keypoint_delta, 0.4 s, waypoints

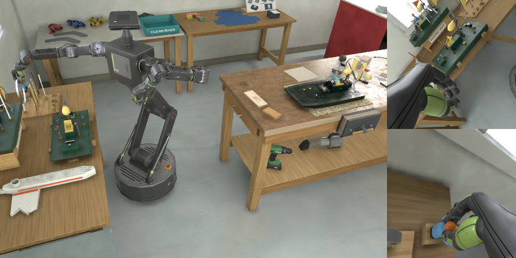R -1209 1109 1915, 0 100 -3, -99 1 15, 12, tips 15 31 124, 24 56 125, 6 60 125, -10 40 62, -21 40 56. L -272 937 1406, 0 100 1, 100 0 -2, 5, tips 15 -37 125, 24 -57 126, 6 -57 125, -10 -40 66, -21 -39 60. Base. Camera 1231, 1 62 78, 100 -1 0

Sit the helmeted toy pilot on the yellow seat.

R499498500489500501512500498t501516495i498492497m499491496r500500497l500500497 L500500500505500500496500500t500500500i500500500m500500500r500500500l501500499 B500500500
